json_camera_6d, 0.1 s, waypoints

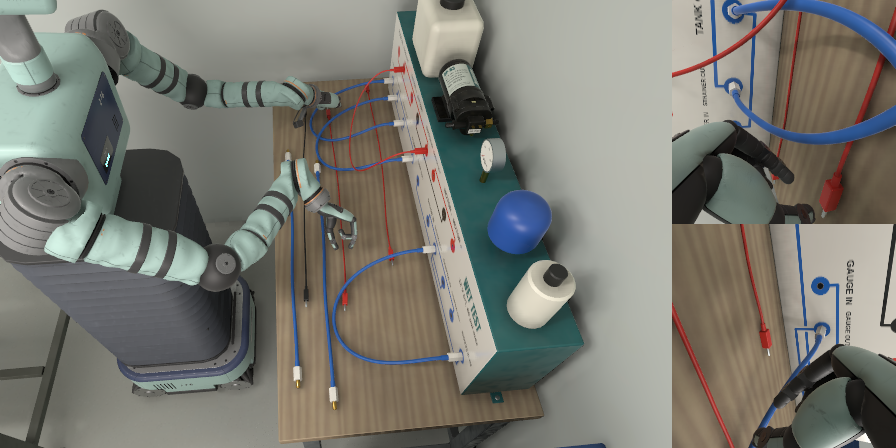R 18 50 1113, 6 95 29, 100 -6 -1, 12, tips 13 22 105, 13 57 106, 5 36 62. L -21 -362 1426, -2 -6 100, -99 11 -2, 12, tips 13 -22 104, 13 -57 105, 5 -36 62. Base. Camera 1011, 0 -57 -82
{"right": {"position": [0.018, 0.050, 1.113], "rotation": [-0.004, -0.294, 0.956, 0.998, -0.061, -0.015], "gripper": 0.012, "thumb": [0.013, 0.022, 0.105], "index": [0.013, 0.057, 0.106], "middle": [0.005, 0.036, 0.062]}, "left": {"position": [-0.021, -0.362, 1.426], "rotation": [0.107, 0.992, 0.064, -0.994, 0.109, -0.016], "gripper": 0.012, "thumb": [0.013, -0.022, 0.104], "index": [0.013, -0.057, 0.105], "middle": [0.005, -0.036, 0.062]}, "base": [0.000, 0.000, 0.000]}

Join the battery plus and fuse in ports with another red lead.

{"right": {"position": [0.018, 0.050, 1.113], "rotation": [-0.014, -0.298, 0.955, 0.998, -0.068, -0.007], "gripper": 0.012, "thumb": [0.013, 0.022, 0.105], "index": [0.013, 0.058, 0.105], "middle": [0.005, 0.037, 0.062]}, "left": {"position": [-0.021, -0.345, 1.452], "rotation": [0.114, 0.991, 0.064, -0.993, 0.115, -0.022], "gripper": 0.013, "thumb": [0.014, -0.021, 0.104], "index": [0.013, -0.057, 0.105], "middle": [0.005, -0.036, 0.061]}, "base": [0.000, 0.000, 0.000]}
